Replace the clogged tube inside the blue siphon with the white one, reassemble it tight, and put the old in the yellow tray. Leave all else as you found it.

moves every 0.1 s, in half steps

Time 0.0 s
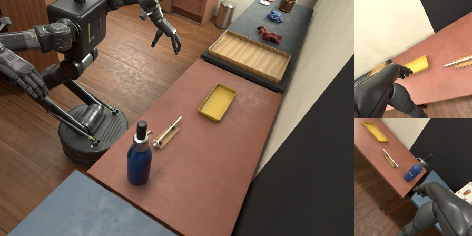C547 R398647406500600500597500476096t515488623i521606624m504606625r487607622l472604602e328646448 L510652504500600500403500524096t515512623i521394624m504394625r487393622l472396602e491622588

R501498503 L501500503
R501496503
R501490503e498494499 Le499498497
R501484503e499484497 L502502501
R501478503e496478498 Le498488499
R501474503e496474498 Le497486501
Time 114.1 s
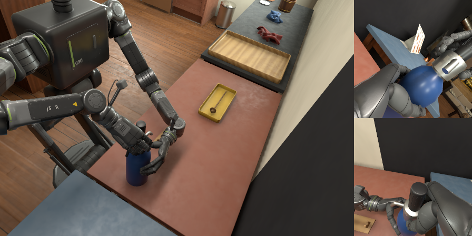C547 R494666378530588536577500436055t508513623i523583626m504584626r487576621l472580609e399604331 L495696378407509463463500593085t515501624i521401625m504401626r487401622l472406607e492687485

R496446499496502501500t508488500i498507499m500507499r501515500 Lt500501500i500499500m500499500r500499500l500499500
R496432501491502506500t505495501i498502500m500502500r500508500 Lt500501500i500499500m500498500r500498500l500498499
R499430502483502515500i499499500m500497500e515438519 Li500498500m500498500r500497500
R502430506469502525500t500502501e544414533 Lt500501500i500498500m500497500r500497500l499497499
R504424507461500531500t500502500e556402547 Lt500508499i500495499m500495500r500494500l499491496
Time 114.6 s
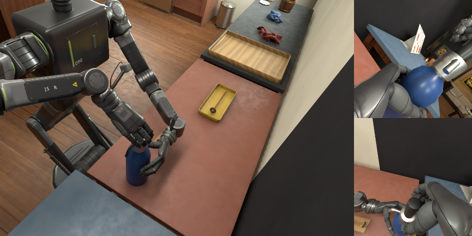C547 R493652377522594525576500435070t515504624i521589625m504589625r487589622l472591609e401592335 L495697377408509463463500593092t515505624i521398625m504399626r487398622l473405607e492686485

R499408502463498531500e538412550 Lt500509499i500496499l499491495
R484402486473498524500e499438535 L505498505t500506499i500497499l499492496
R452430453481496515500e447484502 L524496512i500499500m500498500
R427468422488494509500e410528475 L545496521m500499499
R415494407491494506500e394558467 L561498525t500499500i500501500l500499499
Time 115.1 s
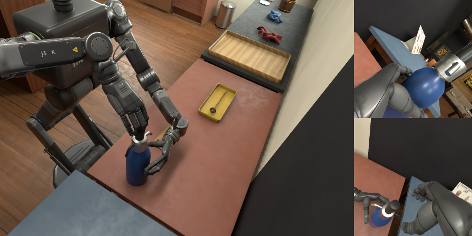C547 R485634368503600504578500437068t515505624i521589625m504588625r487589622l472591609e396582340 L499696380407509463463500593096t515513623i521394624m504394626r487393622l472396602e494685485

R422498411493494506500e399564474 L569496527
R438500434495494505500e423556484 L575488531
R460496459495496504500 L578476535
R481496484 L583462538
R495498497 L578454537
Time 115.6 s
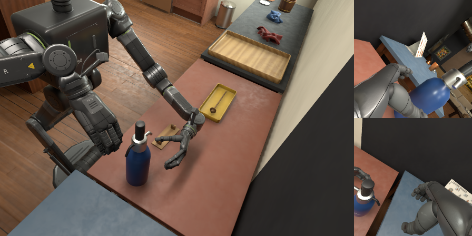C547 R471634352501600500580499440068t515505624i521589625m504588625r487589622l472591609e379594336 L518693387407509463463500593096t515512623i521395624m504394625r487393622l473399604e503677483

L564458528
L542472518
L519484509
hold
hold
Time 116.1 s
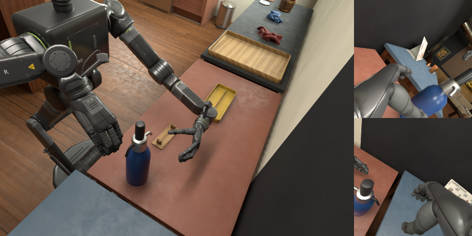C547 R471634352500600500580500440068t515505624i521589625m504588625r487589622l472591609e379594336 L528686391407509463463500593096t515512623i521395624m504394625r487393622l473399604e508671482

hold
L499498502
hold
hold
R501496504
hold
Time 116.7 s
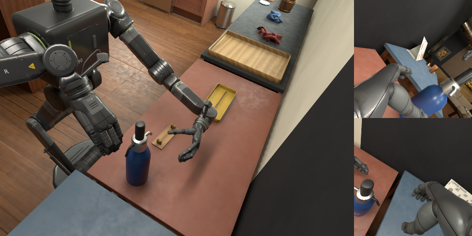C547 R472634352500600500580500440068t515505624i521589625m504588625r487589622l472591609e379594336 L528686391407509463463500593096t515512623i521395624m504394625r487393622l473399604e508671482

hold
hold
hold
hold
hold
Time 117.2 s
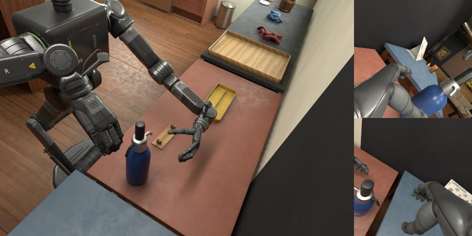C547 R472634352500600500580500440068t515505624i521589625m504588625r487589622l472591609e379594336 L528687391407509463463500593096t515512623i521395624m504394625r487393622l473398604e508671482

hold
hold
hold
hold
hold
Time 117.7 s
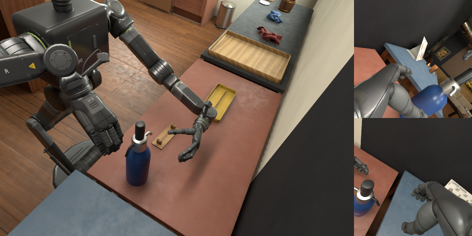C547 R472634352500600500580500440068t515505624i521589625m504588625r487589622l472591609e379594336 L528687391407509463463500593096t515512623i521395624m504394625r487393622l473398604e508671482

done
